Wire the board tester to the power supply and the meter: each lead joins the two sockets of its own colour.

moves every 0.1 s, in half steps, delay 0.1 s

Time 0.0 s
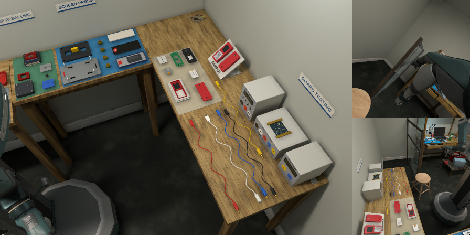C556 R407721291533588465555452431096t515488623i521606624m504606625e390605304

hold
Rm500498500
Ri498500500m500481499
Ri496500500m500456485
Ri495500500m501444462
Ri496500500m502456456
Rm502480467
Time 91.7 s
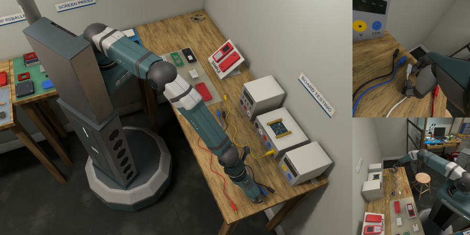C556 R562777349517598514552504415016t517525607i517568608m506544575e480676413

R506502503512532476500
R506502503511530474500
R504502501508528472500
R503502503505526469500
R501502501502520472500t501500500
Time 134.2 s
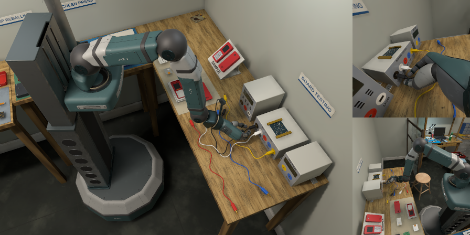C556 R566766416573552543544512411000t515536625i516558626m506544575e489654424

Rt500506500i501494500
Rt500503499i500496499
Rt501511496i502488496m500500498
Rt502519493i503480493m500500497
R501500501t503524490i505476489
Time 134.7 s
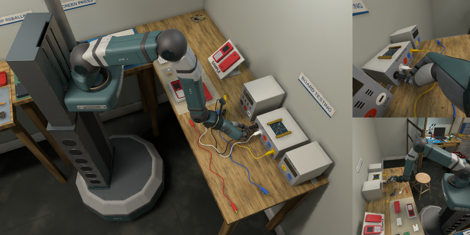C556 R566766416573552543544512411000t515539625i516555626m506544574e489654424

R504498501m500500497
R506498503t503524490i505477489m500500497
R509498503m500500497
R509498503i504477490m500500497
R510500504m500500497
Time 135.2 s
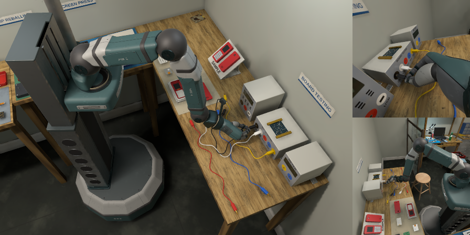C556 R566766416573552544544512411000t514540625i516554626m507544569e489653424

R513500507500498500500
Rm500500497
Rt504520493i503481492m500500497
Rt504514495i501487495m500501498
Rt505509498i501493498m500500501
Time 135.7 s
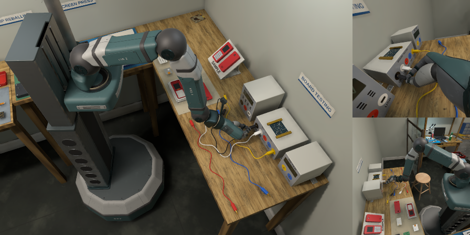C556 R567765416573552544545512411000t511540625i516552626m507544565e489653424

hold
R501502501500500500500m500499504
R494502500
R494502500t504506498i500496498m500500503
R496502499500500500500t504499499i499503499m500500505
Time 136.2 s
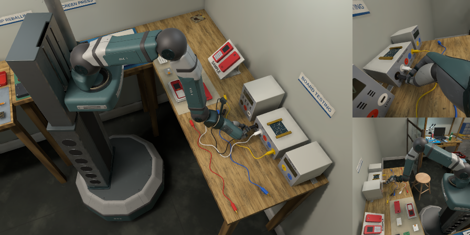C556 R567765416573552544544512411000t512540625i517552626m507543568e488653424

R499502499t502493499i498509500m500500506
Rt502492500i499510500
Ri499509499
Rt500497500i500503499
hold
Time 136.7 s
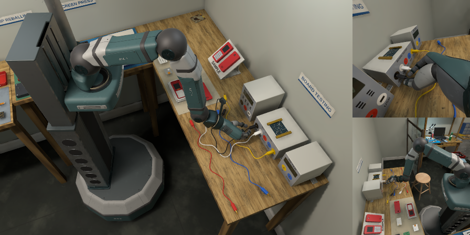C556 R566766416573552544544512411005t515533624i516561625m507543574e488653424

Ri500499501
R500506500
R500512500t500504500i500497500
Ri500494500
R500502500
Rt500504500i501495500
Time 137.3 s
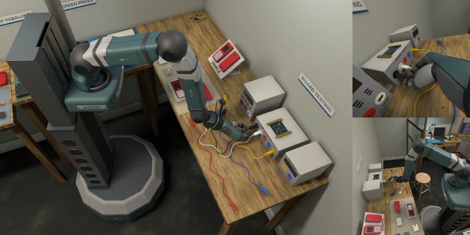C556 R566767416573552544544512411000t515536624i516558626m507544574e489654424

Rt500504500i501494499
Ri501494499
Rt500504500i500499500
R501498501t500504499i501495499
R506498503t501510496i502489496m500500497
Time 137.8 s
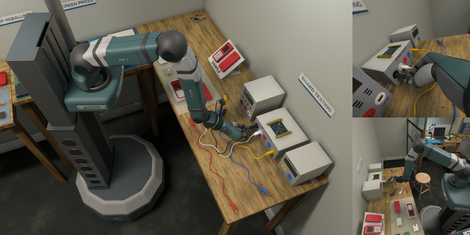C556 R566767416573552544544512411000t515538625i516554626m507544574e489654424

R507496501t502516494i503482493
R509496503t502518493i503480492m500500497
R511498503t503520492i504479491m500500497
R514498505499498499500t503521491i504479490m500500497
Rm500500497
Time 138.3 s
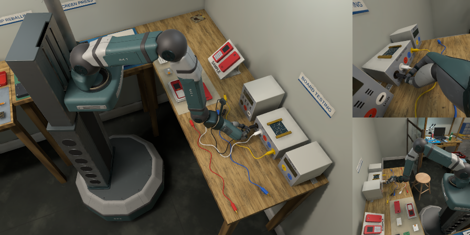C556 R567767416573553544544512411000t515540624i517552626m507544570e489654424

Rt503521492m500500497
Rm500500497
hold
Rm500500497
R513498501
